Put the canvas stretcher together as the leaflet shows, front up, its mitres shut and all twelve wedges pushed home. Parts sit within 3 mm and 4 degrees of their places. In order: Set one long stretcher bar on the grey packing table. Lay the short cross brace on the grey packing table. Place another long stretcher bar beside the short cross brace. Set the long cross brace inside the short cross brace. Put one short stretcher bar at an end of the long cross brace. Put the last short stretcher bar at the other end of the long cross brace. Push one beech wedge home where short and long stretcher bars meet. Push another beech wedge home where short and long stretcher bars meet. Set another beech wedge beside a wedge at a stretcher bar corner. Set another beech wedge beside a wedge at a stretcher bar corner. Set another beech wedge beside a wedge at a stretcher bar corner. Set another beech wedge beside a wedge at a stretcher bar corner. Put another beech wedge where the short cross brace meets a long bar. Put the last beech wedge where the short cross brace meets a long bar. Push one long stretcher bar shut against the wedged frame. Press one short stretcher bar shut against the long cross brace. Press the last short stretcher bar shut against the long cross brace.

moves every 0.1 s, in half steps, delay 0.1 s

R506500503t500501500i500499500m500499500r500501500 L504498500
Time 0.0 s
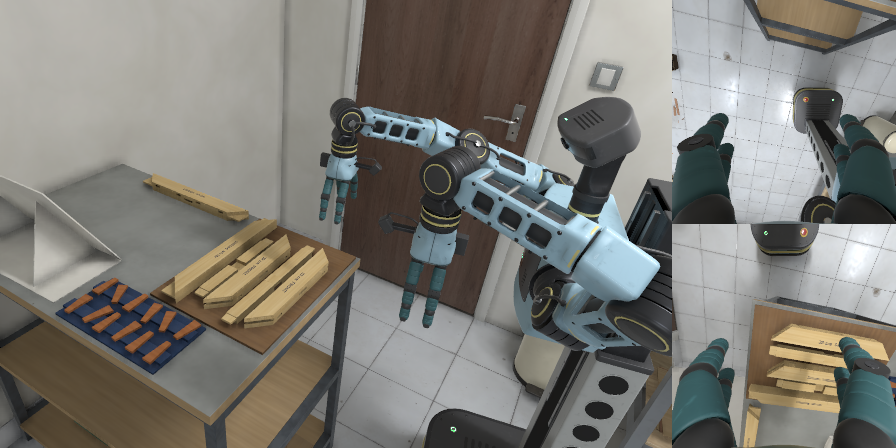C533 R510651501500600500467500406112t519434631i519566631m481566631r481434631e583617512 L542634402500600500533500594112t519566631i519434631m481434631r481566631e599594354

R515504508t500512500i500488500m500488500r500512500
R534510518500498500500
R552516524500494500500t500511500i500489500m500489500r500511500
R563520529t500510499i500490499m500490499r500510499 L504498504
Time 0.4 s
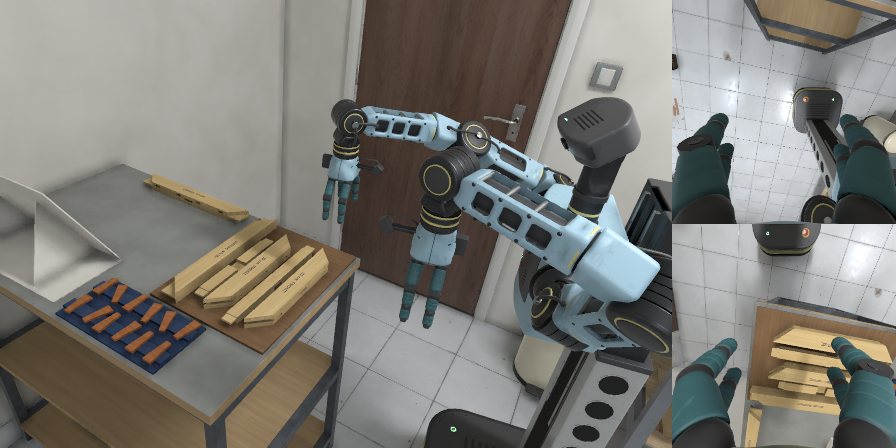C533 R513653503500600501468501405093t519446631i519555632m481555632r481445632e586611522 L542634402500600500533500594112t519566631i519434631m481434631r481566631e599595354

R577524535498492500500t500511500i500490500m500490500r500510500
R596532543498490500500t500511500i500489500m500489500r500511500
R613540553498488500500t500512500i500489500m500489500r500511500
R626544558498488498500t500512500i500489500m500489500r500511500
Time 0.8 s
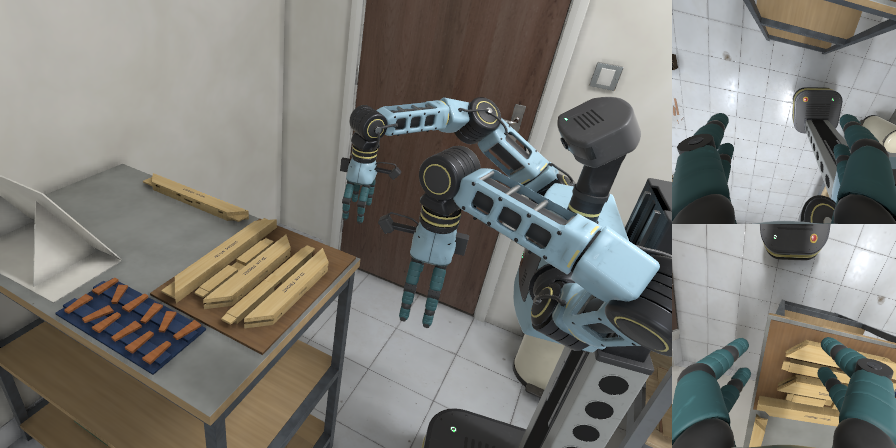C533 R527658509499600501473500404069t519459631i519544631m481544631r481456631e597603541 L542634402500600500533500594112t519566631i519434631m481434631r481566631e599594354

R630546560498488498500t500512500i500489500m500489500r500511500
R630548560498488498500t500512500i500489500m500489500r500511500
R630548560498488498500t500512500i500488500m500488500r500512500
R630548560500486498500t500512500i500488500m500488500r500512500
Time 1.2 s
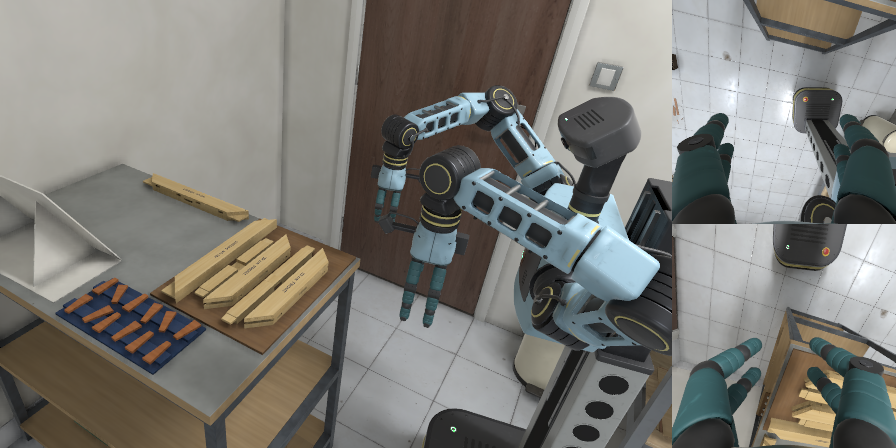C533 R547666519499600500479500402042t519473631i519531632m481531632r481469632e614603558 L542634402500600500533500594112t519566631i519434631m481434631r481566631e599594354

R628550560500486496500t500506500i500487500m500487500r500513500
R626554560500486496500t500505500i500494500m500494500r500506500e602554578
R618564557500484496500i500494500m500494500r500506500e598578575
R609580556500482498500t500506499i500493498m500493498r500507498e595600571
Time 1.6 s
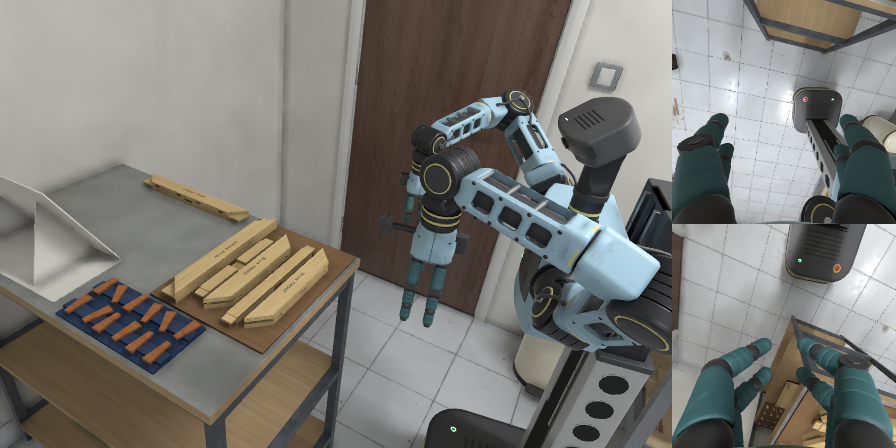C533 R568674529499600500487500401024t519481631i519521632m481521632r481479632e631611572 L542634403500600500533500594112t519566631i519434631m481434631r481566631e599594354

R593598552500480498500t500501500i500497500m500497500r500503500e582614559
R573614548500480498500i500499500m500499500r500501500e568614544
R556626542502478498500e551598528
R540634535502478498500e538584518
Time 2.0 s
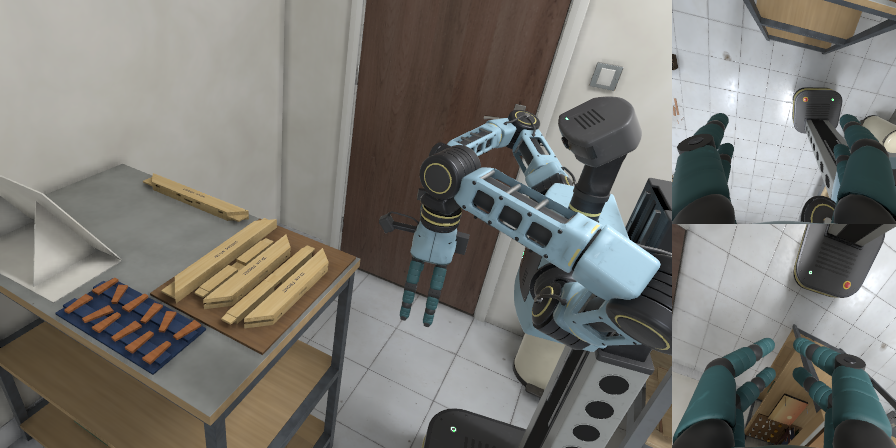C533 R580692537499600499499499400019t519482631i519518631m481518631r481482631e644629580 L542634403500600500533500594112t519566631i519434631m481434631r481566631e599594354

R533638528502478498500e523572511
R530640523502478500500e515564506
R534642518502478500500e513558505
R537642512502480500500e506548501 L502500498
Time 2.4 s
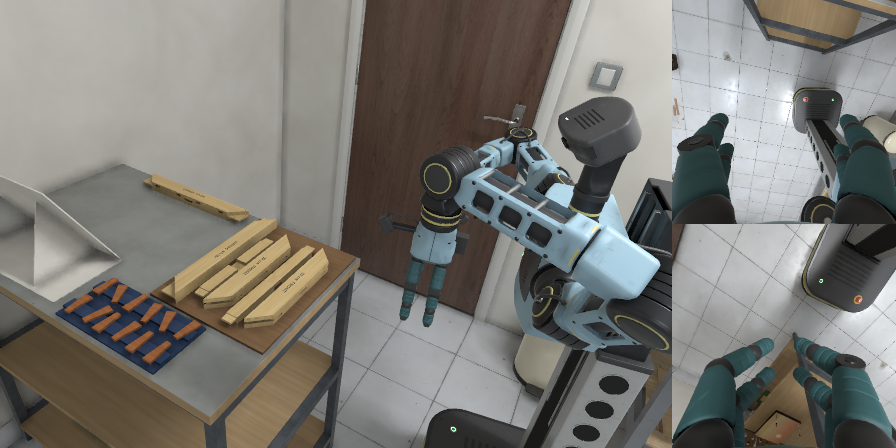C533 R585715541500600500512500401020t519482631i519518631m481518631r481482631e647640582 L542634403500600500533500594112t519566631i519434631m481434631r481566631e599594354

R542640505500482500500e504548500 Le500502502
R546640499500482500500e498550498
R551638493500484502500
R553638492502484502500
